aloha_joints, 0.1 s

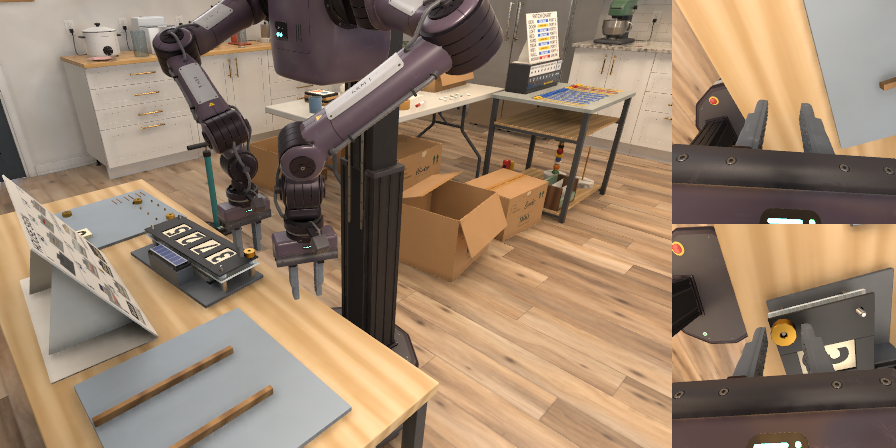R joints 68 -8 -115 76 -63 -16 -98, 330 94 85, 0 0 -100, 100 5 0, 34. L joints 66 75 -107 109 -53 -18 9, 330 355 116, 0 0 -100, 95 -32 0, 32. Torso joints 852. Base. Camera 689 971 618, -51 -73 -46, -82 58 -1
[1.158, 1.316, -1.874, 1.900, -0.917, -0.310, 0.164, 0.29, 1.193, -0.141, -2.016, 1.326, -1.106, -0.274, -1.703, 0.31, 0.852, 0.000, 0.000, 0.000]

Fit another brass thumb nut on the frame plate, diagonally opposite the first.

[1.158, 1.315, -1.874, 1.900, -0.918, -0.311, 0.165, 0.29, 1.217, -0.102, -2.001, 1.385, -1.123, -0.278, -1.681, 0.31, 0.852, 0.000, 0.000, 0.000]
